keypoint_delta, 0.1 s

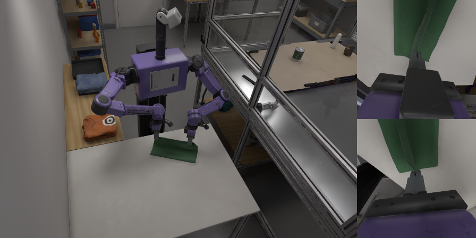R -49 1247 1087, -2 99 -15, -15 -15 -98, 2. L 165 1246 1055, -2 99 -15, 15 15 98, 2. Base. Camera 1329, 5 70 71, 100 -7 0

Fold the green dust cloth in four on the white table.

R497480471499500494500501503 L496478472499500494501501503 B500500500
